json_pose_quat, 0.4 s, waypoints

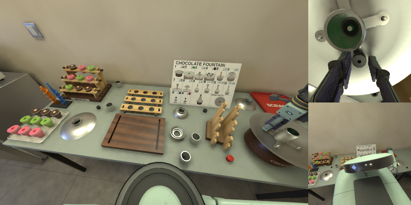R 563 -501 127, 0 0 -100, -52 85 0, 31. Base. Camera 236 10 550, 70 9 -71, 12 -99 0
{"arm": {"position": [0.563, -0.501, 0.127], "rotation": [0.000, 0.270, -0.963, 0.001], "gripper": 0.031}, "base": [0.000, 0.000, 0.000]}

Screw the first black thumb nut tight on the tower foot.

{"arm": {"position": [0.564, -0.501, 0.132], "rotation": [-0.001, 0.643, -0.766, 0.000]}}
